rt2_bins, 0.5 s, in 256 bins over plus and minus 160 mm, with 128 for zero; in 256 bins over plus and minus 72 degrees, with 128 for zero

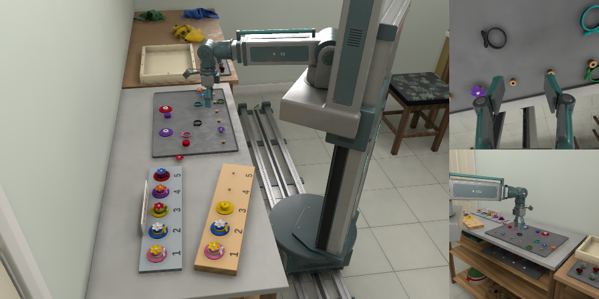R 498 130 93, -1 1 -100, 36 -93 -1, 54. Base. Camera -261 1426 944, 38 -71 -59, -89 -46 0

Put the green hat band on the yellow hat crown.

0 137 44 107 128 128 129 112 128 128 128
